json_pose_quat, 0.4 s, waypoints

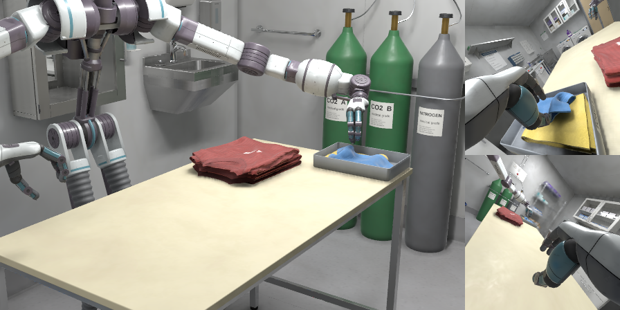R 576 -608 183, 17 46 -87, 30 82 50, 60, tips 21 18 153, 30 98 155, 6 98 155. L 774 581 103, 25 -37 -90, -48 76 -44, 37, tips 22 -28 153, 30 -85 154, 6 -88 154. Base. Camera 2036 -1505 764, -64 71 -29, 74 67 0
{"right": {"position": [0.576, -0.608, 0.183], "rotation": [0.047, 0.170, 0.951, 0.252], "gripper": 0.060, "thumb": [0.021, 0.018, 0.153], "index": [0.030, 0.098, 0.155], "middle": [0.006, 0.098, 0.155]}, "left": {"position": [0.774, 0.581, 0.103], "rotation": [0.069, -0.274, 0.935, -0.217], "gripper": 0.037, "thumb": [0.022, -0.028, 0.153], "index": [0.030, -0.085, 0.154], "middle": [0.006, -0.088, 0.154]}, "base": [0.000, 0.000, 0.000]}

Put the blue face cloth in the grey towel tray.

{"right": {"position": [0.577, -0.609, 0.183], "middle": [0.006, 0.098, 0.154]}, "left": {"position": [0.770, 0.549, 0.117], "rotation": [0.024, -0.141, 0.976, -0.162], "gripper": 0.030, "thumb": [0.022, -0.033, 0.153], "index": [0.030, -0.082, 0.154], "middle": [0.006, -0.084, 0.154]}}
